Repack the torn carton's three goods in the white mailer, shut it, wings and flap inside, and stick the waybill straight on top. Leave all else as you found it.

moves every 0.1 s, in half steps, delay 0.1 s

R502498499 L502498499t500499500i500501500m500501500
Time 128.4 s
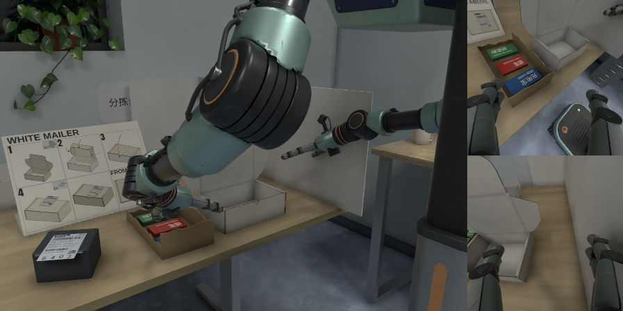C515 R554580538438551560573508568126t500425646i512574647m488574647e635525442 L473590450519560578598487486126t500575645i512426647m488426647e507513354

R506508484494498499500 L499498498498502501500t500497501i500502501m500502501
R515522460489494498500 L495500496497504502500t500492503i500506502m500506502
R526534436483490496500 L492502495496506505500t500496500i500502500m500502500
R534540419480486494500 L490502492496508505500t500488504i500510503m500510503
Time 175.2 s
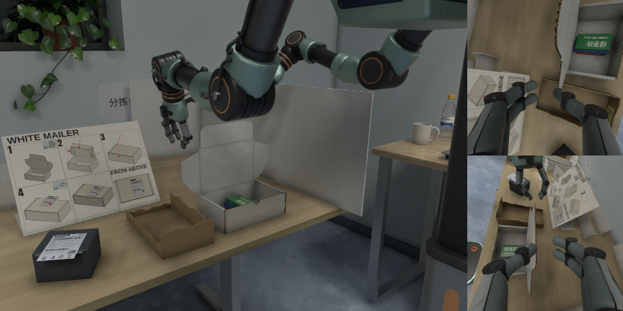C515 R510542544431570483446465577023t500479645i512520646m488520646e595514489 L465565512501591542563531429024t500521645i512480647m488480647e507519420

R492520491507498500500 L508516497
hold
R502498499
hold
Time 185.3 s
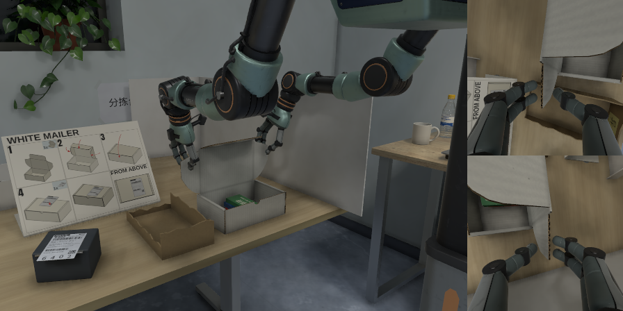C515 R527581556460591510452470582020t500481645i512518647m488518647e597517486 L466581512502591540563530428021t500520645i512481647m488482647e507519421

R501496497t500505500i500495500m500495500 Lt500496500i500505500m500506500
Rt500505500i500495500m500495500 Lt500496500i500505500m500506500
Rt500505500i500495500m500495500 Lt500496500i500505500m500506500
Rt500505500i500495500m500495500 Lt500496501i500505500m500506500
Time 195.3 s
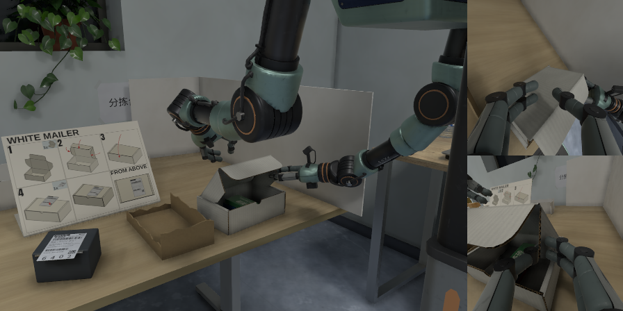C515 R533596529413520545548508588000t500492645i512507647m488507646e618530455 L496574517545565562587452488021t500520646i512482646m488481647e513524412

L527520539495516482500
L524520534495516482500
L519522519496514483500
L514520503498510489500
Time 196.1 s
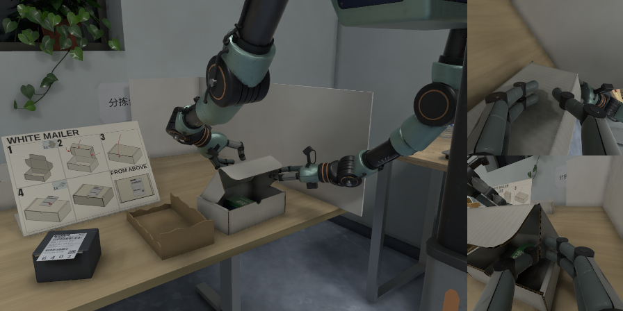C515 R533596529413520545548508588000t500491646i512508647m488508646e618530455 L503581521561559553577440479021t500520646i512482646m488481647e504514427

Rt500498500i500502500m500502500
Rt500497499i500503499m500503499
Rt500496499i500504499m500504499
Rt500491500i500509500m500510500
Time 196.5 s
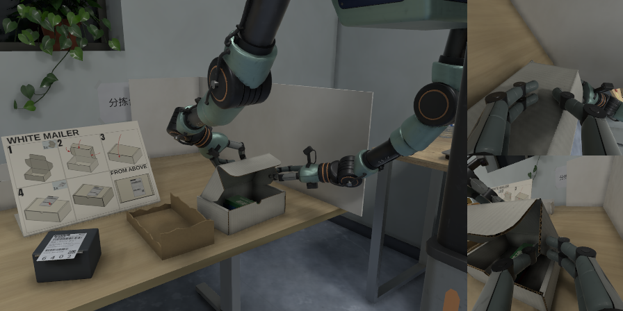C515 R533596529413519545547508588005t500488645i512510646m488510646e618530456 L503581521561559553577440479021t500520646i512482646m488482647e504514427

Rm500509501
Rt500495500m500506501
hold
hold
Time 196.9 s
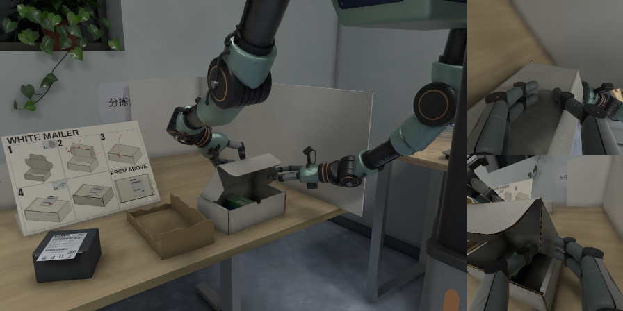C515 R533596529413519545547508588020t500481645i512518647m488518646e618530456 L503581521561559553577440479021t500520646i512482646m488481647e504514427

R506498494
R510498486
R522498474
R530496465
R545494452
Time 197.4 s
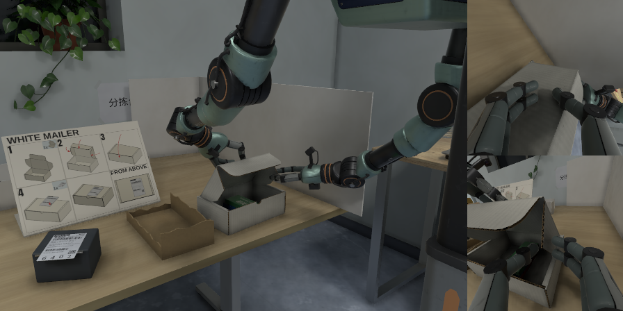C515 R537596525413519545547508588020t500481645i512518647m488518646e622530451 L503581521561559553577440479021t500520646i512482646m488482647e504514427

R557486445502500499500t500504500i500495500m500497500
R554474447510496496500t500505500i500494500m500496500
R539460456517490494500
R515438467527484487500t500505500i500494499m500496500
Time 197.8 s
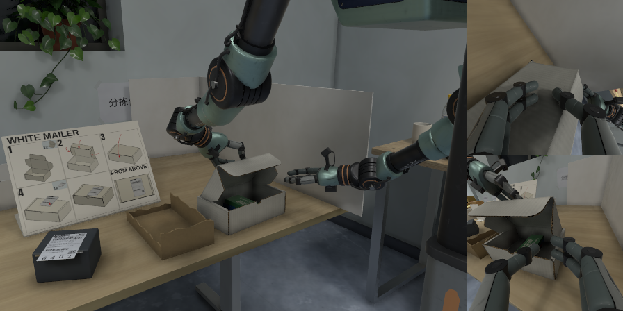C515 R547591514412520544544501590012t500485645i512514647m488515646e633529438 L503581521561559553577440479021t500520646i512482646m488481647e504514427

R492422472538480481500t500505500i500494499m500496500
R479428475543476478500i500495500m500496500
R472444475542472480500t500505500i500495500m500496500
R463466479537466484500t500505500i500496500m500496500
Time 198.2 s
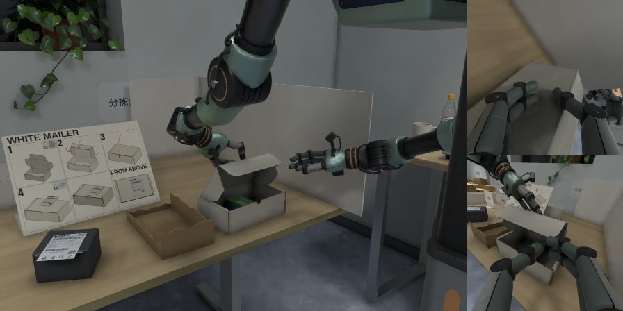C515 R544578509409522536530473592004t500489645i512509646m488512646e636527430 L503581521561559553577440479021t500520646i512482646m488482646e504514427

R452482483534460486500t500505500i500496500m500496500
R445490488532456487500m500496500
R439492489532456487500m500496500
R438492492532456487500t500503499i500498499m500499499
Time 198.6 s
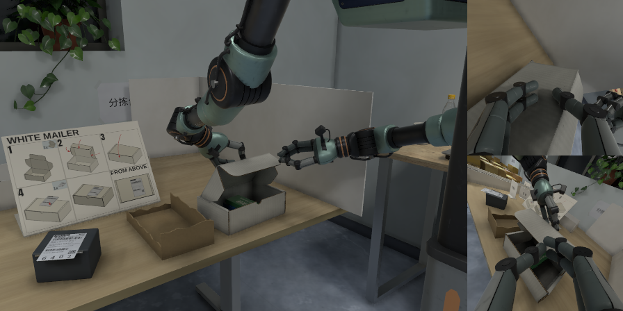C515 R532575506404527512495446584000t500494646i512505647m488507646e629529438 L503581521560559553577440479021t500520646i512482646m488482646e504514427

R444492493529456486500t500509496i500493497m500495498
R459494495529456486500t500515492i500488494m500490495
R471492499529458486500t500515492i500487494m500489495
R486496500518474491500t500507496i500493497m500495498
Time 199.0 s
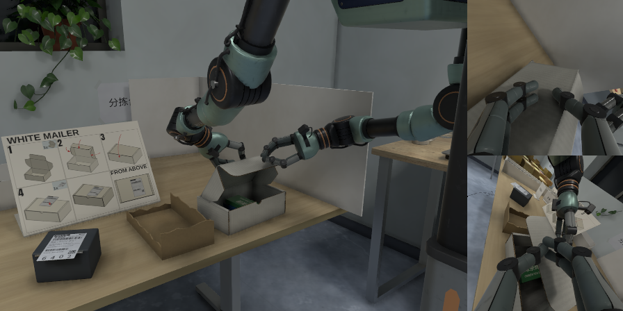C515 R523574504407535491468433567000t500498644i512503646m488504645e620530448 L503581521561559553577440479021t500520646i512482646m488482646e504514427

Rt500501500i500498499m500501500
Rt500499500i500499500 Lm500499501
hold
hold
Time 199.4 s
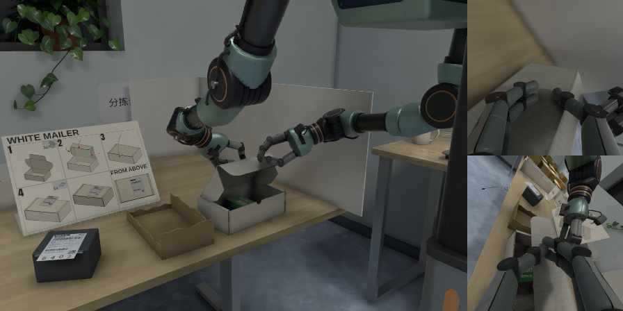C515 R522574504409538486462431561000t500496645i512504647m488506645e619530449 L503581521560559553577440479021t500520646i512482646m488481647e504514427

R502498499
hold
R503500498m500499500
Lm500500499
hold
